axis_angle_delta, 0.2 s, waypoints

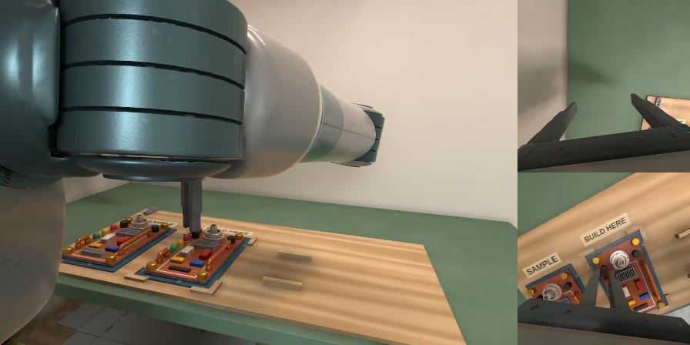R 570 -89 55, 0 0 -100, -69 -73 0, 20. L 804 276 112, 0 0 -100, 8 -100 0, 128. Base. Camera -135 -332 328, 97 13 -20, 14 -99 3

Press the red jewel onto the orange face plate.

right position: -0.9 0.2 0.1; rotation: 0.00 0.00 1.00 14.0
left position: 0.0 0.0 0.0
base: 0.0 0.0 0.0
